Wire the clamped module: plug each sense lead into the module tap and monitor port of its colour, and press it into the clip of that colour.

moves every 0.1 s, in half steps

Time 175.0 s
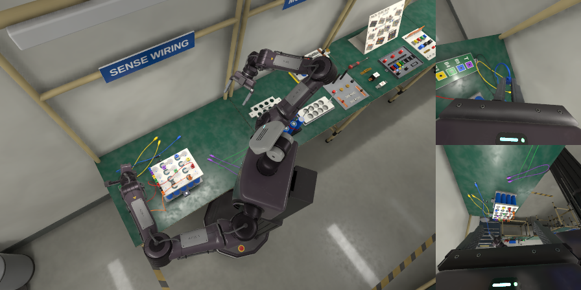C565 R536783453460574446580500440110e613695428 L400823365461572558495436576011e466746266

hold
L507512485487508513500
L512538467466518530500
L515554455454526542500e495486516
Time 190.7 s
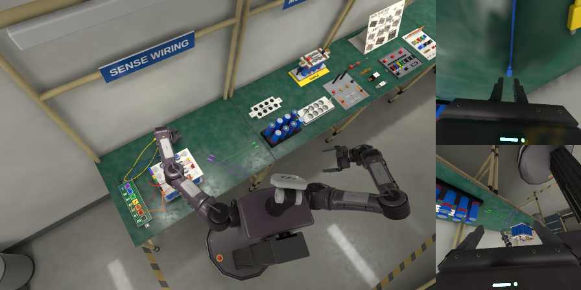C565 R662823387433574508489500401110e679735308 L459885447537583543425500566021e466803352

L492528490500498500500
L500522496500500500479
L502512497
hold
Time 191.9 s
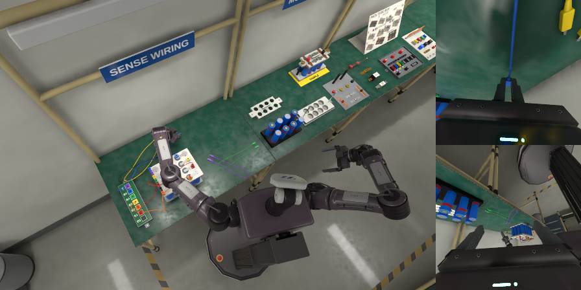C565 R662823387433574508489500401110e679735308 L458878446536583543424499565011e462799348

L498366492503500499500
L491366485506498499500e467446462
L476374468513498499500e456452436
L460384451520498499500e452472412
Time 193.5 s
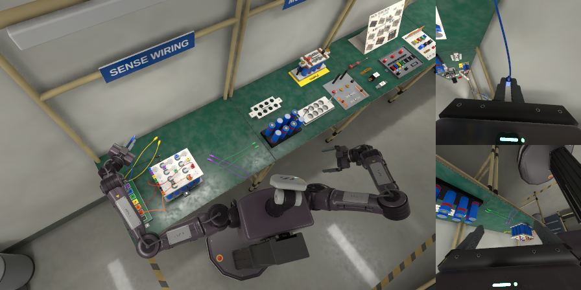C565 R662823386433574508489500401110e679735309 L411792391524530592417458535011e450785272

L429422414507488514500
L429424414506488516500
L429422414505488518500
L431422415504488517500
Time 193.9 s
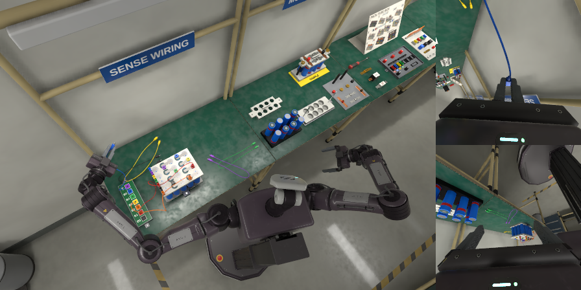C565 R661823386433574508489500401110e679735309 L396777375514527595419448526011e451781269

L433424416505488515500
L434424417506488516500
L438432422504488517500
L449452431499492516500
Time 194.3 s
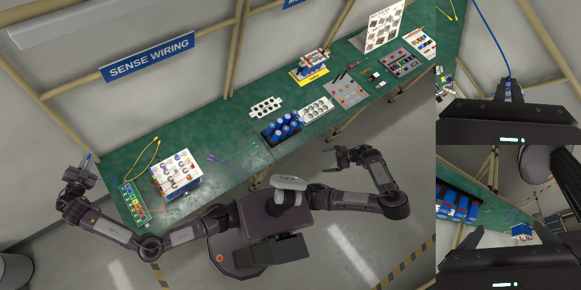C565 R661823387433574508489500401110e679735309 L381761356502525597424437517011e453767269

L482520465487504513500
L518594498476518508500
L535634516470524507500
L538640515468524505500
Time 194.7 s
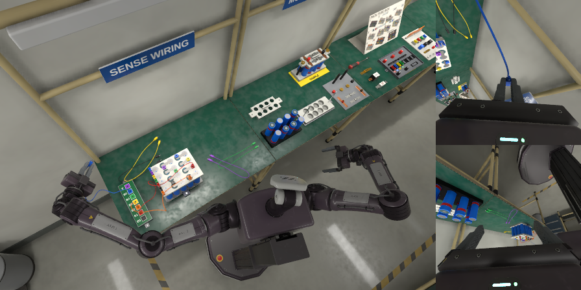C565 R662823386433574508489500401110e679735309 L380775351507539592432434534011e454763271

L540638512465524506500
L540636509465524506500
L541634510467524507500
L542632513468522505500
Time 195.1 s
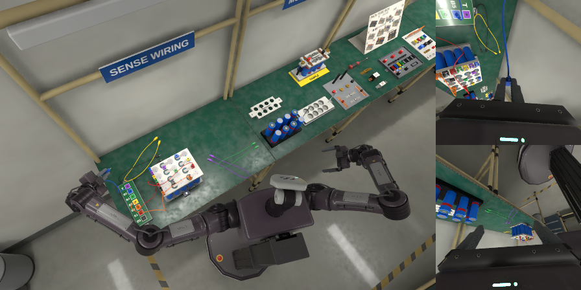C565 R662823387433574508489500401110e679735309 L388805354521561576444444561011e453762275

L552620522473518504500
L568606535481514504500e496518495
L583586544489508502500e500528474
L591566551
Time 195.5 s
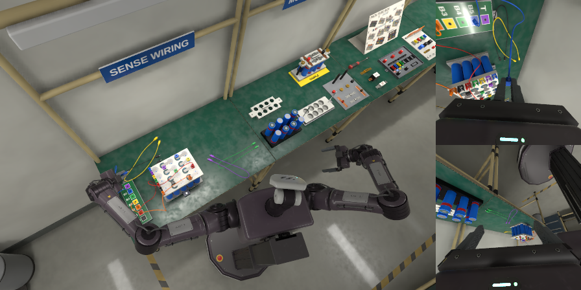C565 R661823387433574508489500401110e679735309 L402830361527573563452453574011e451766275

L588546552
L579538547
L573532545
L570528543
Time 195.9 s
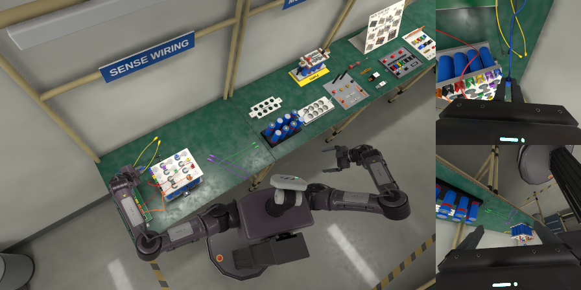C565 R662823386433574508489500401110e679735309 L418838371527573563453453574011e452771270

L564528537
L556528531
L549530527
L543530525502502501500
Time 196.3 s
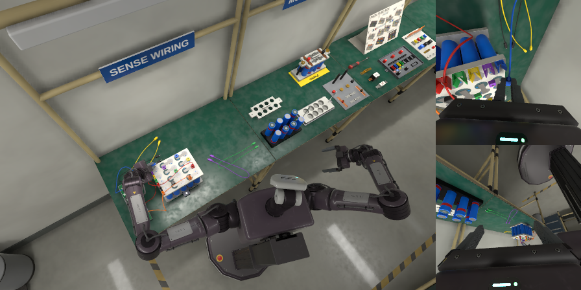C565 R662823387433574508489500401110e679735309 L431845380527573563453453574011e451773271

L548512526503506507500
L554488528505510515500
L545480519510520528500
L529484507516532541500
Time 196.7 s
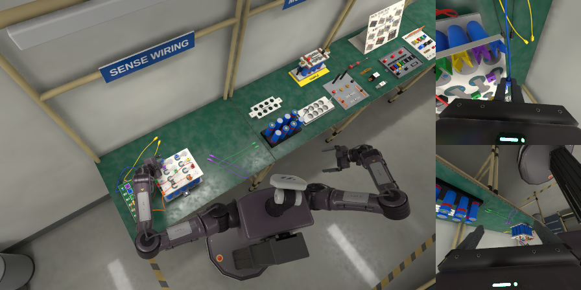C565 R662823387433574508489500401110e679735309 L442846386524573564465445576011e451774272

L521490501520540551500
L521490501520542554500
L522490502522542555500
L525490502522542555500
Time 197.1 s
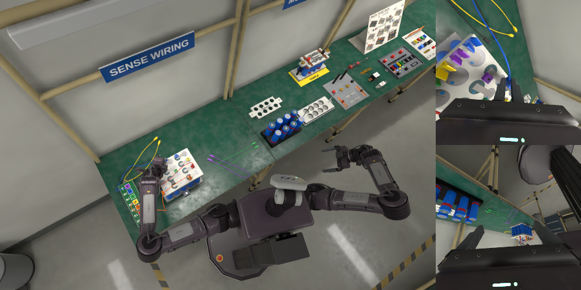C565 R662823387433574508489500401110e679735309 L447844387515571569514429569011e453770269

L523490501520542554500
L523490501518540557500
L523490501515538557500
L521490501514538559500
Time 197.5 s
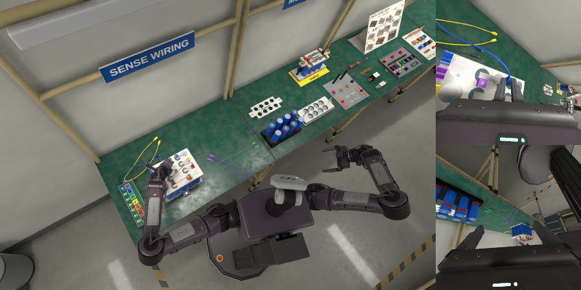C565 R662823387433574508489500401110e679735309 L452842388509567574557435551011e455765267

L521492501513538561500e506494494
L522492502510536561500
L522490502511534557500
L521490501510532551500
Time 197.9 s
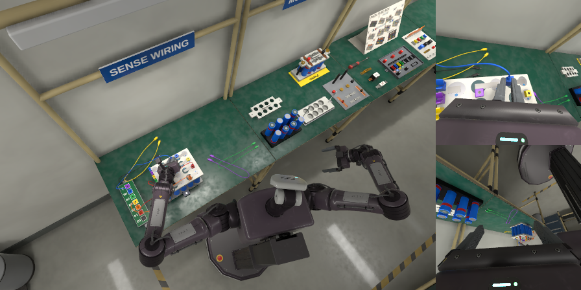C565 R662823387433574508489500401110e679735309 L457841388500561579593471522011e457763266

L516492501508526543500
L513494499508520536500
L508502498505514525500
L506510499502510516500
